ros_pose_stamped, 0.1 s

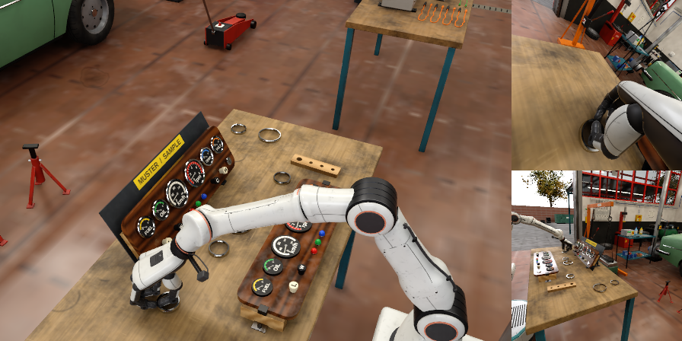R 741 192 -3, 0 0 -100, 82 58 0, 0, tips 25 55 154, 27 77 156, 9 61 97, -14 57 86, -30 58 77. Base. Camera 210 843 1114, 29 -72 -62, -92 -40 3
pose: {position: {x: 0.7408, y: 0.1921, z: -0.0031}, orientation: {x: -0.459, y: -0.888, z: 0.002, w: 0.002}}
gripper: {position: 0.0000}
thumb: {thumb_x: 0.0248, thumb_y: 0.0549, thumb_z: 0.1539}
index: {index_x: 0.0269, index_y: 0.0774, index_z: 0.1556}
middle: {middle_x: 0.0092, middle_y: 0.0613, middle_z: 0.0966}
ring: {ring_x: -0.0137, ring_y: 0.0573, ring_z: 0.0859}
little: {little_x: -0.0297, little_y: 0.0575, little_z: 0.0774}
base: {forward: 0.0000, left: 0.0000, turn_left: 0.000}

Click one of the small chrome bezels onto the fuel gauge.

pose: {position: {x: 0.7398, y: 0.1914, z: -0.0015}, orientation: {x: -0.459, y: -0.888, z: 0.003, w: 0.002}}
thumb: {thumb_x: 0.0255, thumb_y: 0.0587, thumb_z: 0.1519}
index: {index_x: 0.0275, index_y: 0.0729, index_z: 0.1539}
middle: {middle_x: 0.0092, middle_y: 0.0613, middle_z: 0.0926}
ring: {ring_x: -0.0142, ring_y: 0.0584, ring_z: 0.0819}
little: {little_x: -0.0297, little_y: 0.0580, little_z: 0.0744}
base: {forward: 0.0001, left: -0.0001, turn_left: 0.000}
